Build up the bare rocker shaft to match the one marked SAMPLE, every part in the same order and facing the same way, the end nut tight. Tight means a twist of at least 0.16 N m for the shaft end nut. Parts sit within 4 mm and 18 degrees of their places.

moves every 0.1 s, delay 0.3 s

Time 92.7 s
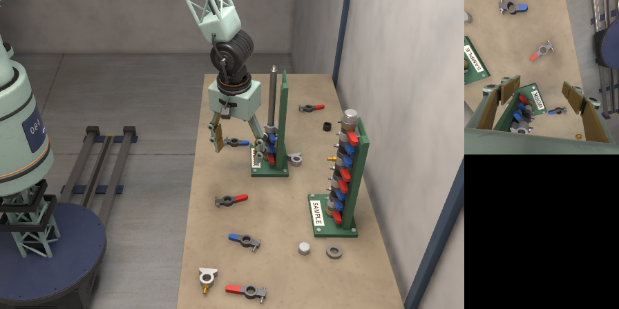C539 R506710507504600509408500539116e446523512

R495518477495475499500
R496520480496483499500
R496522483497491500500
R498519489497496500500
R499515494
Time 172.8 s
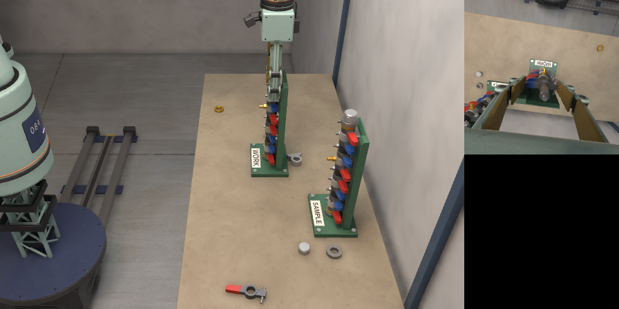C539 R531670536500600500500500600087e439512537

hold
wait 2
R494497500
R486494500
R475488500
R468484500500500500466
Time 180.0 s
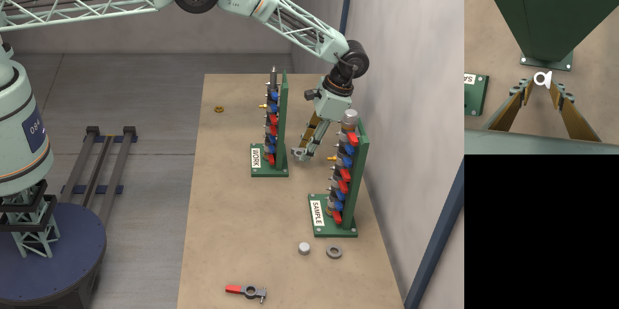C539 R561730536470596501505501600045e480597536

R508505495501532499500
R506506496501528499500
R505506497501523499500
R504506498500518499500
R503507498500511499500
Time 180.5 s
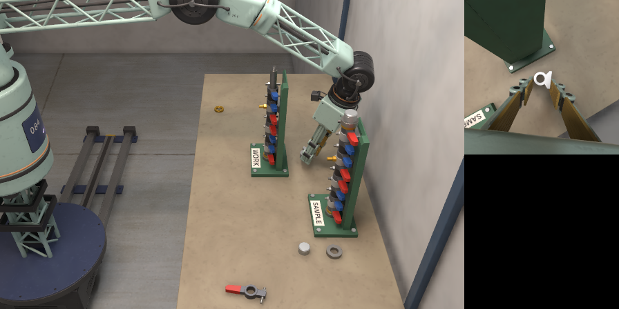C539 R567731533477596518564501577045e480599526

R502508499500505499500
R501507499
R500505500500500500511
hold
hold
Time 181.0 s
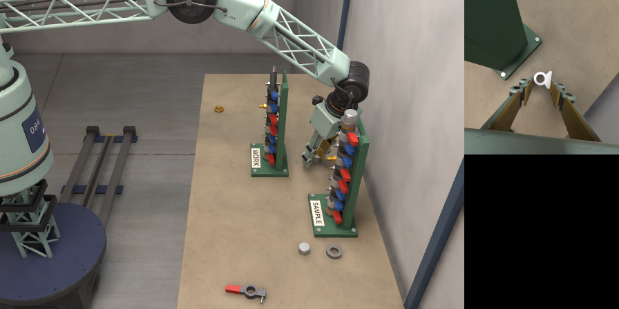C539 R568735532483596524583500556045e479597522

hold
hold
hold
R501495499
R502489497500500500495
R502482496
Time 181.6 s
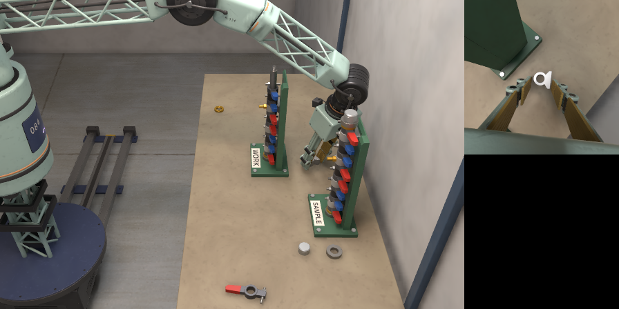C539 R568736532483596524583500556056e480598522

R501481497499499499500
R500487500498492499500
R498494502497484498500
R498499503497475498500
R496498503497469497500
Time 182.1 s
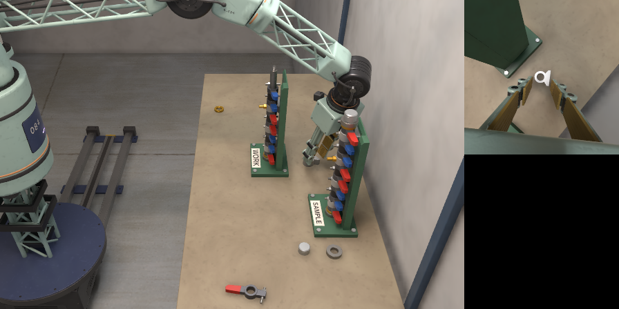C539 R569729531484596523582500557051e479593522

R498499503496465496500
R497499503497463496500
R498497503497462496500
R497499502498462496500
R497498504498463496500
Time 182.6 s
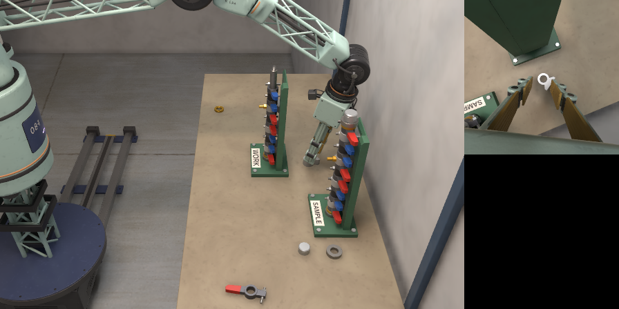C539 R568728532482598510543499590051e479591528

R498498503499465496500
R498499503499469497500
R498499502500473497500
R499498503500478497500
R499498502500483498500
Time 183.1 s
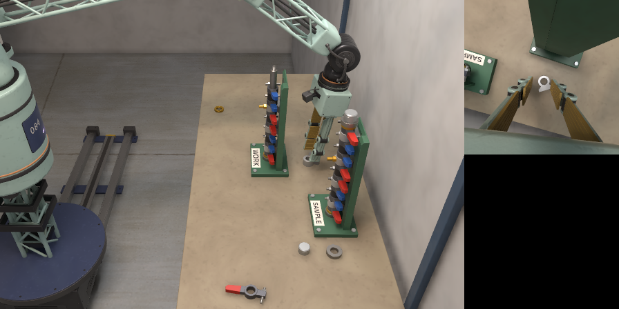C539 R566727534487599497477499597051e477582536

R499499502500488499500
R498499501501492500500
R498499501501496500500
R499499501
R499499502500500500500
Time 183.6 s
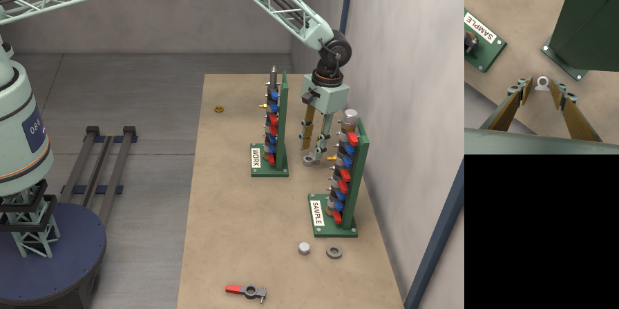C539 R566727535492599494446500584051e476576539

hold
hold
hold
R500505499
R499510499
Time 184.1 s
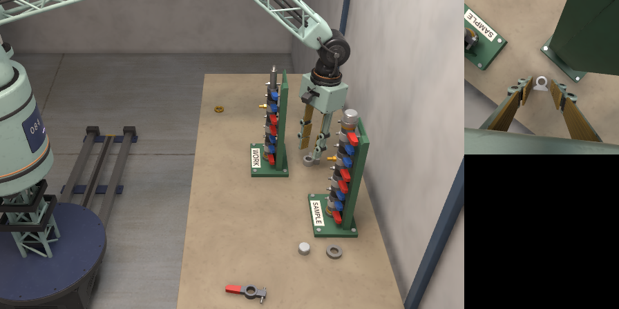C539 R565726535492600495444500583051e475574539

R499516500500501500500
R499517500
R499515500
R499510499
R499506499
R500504500
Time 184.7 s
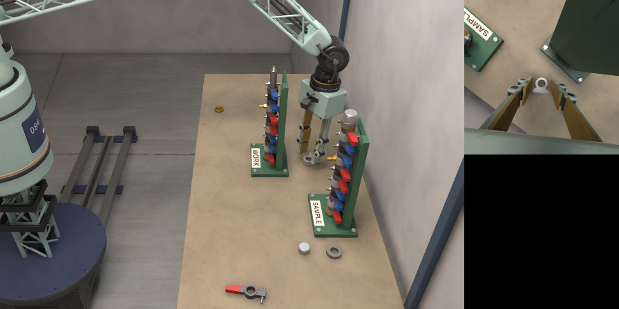C539 R565732535491599495445500584051e476579539

hold
hold
R500500500500500500479
hold
hold
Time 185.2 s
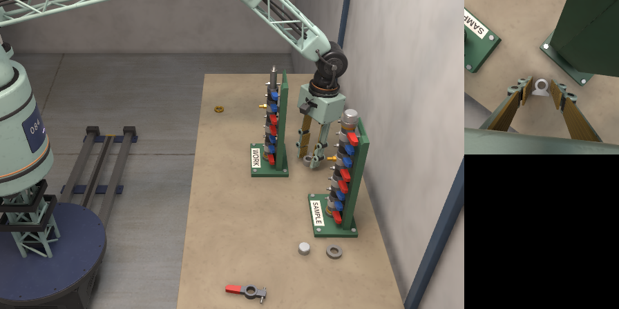C539 R564735535492600495445500584051e477581539

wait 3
R500500500500500500493
hold
hold
R500500500500500500504
hold
hold
